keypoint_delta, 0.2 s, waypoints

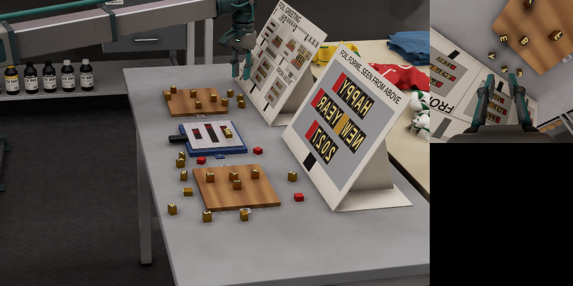R 91 711 2060, 0 100 0, -82 0 57, 27. Base. Camera 808, 1 42 91, 100 -2 0

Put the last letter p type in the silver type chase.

R503526519504500507496500493 B500500500
